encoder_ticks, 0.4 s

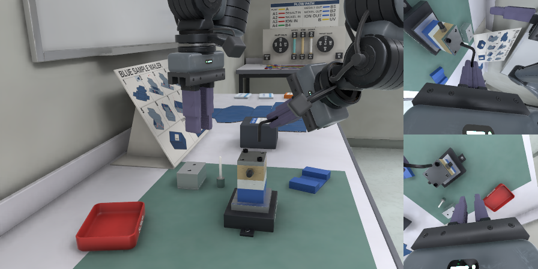R joints 23 3 -22 79 47 -105 82, 535 -192 193, 0 -1 -100, 95 -33 1, 21. L joints 67 -3 -114 31 -50 65 -80, 469 -65 193, -51 -70 -51, -30 -41 86, 4. Torso joints 621. Camera 1101 21 340, -90 -33 -27, -34 94 -4
2310,2083,1800,2952,2584,859,2982,21,2809,2018,750,2401,1482,2790,1141,4,621

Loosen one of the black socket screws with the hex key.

2309,2082,1800,2953,2584,858,2981,21,2791,1990,686,2347,1567,2849,1198,0,621
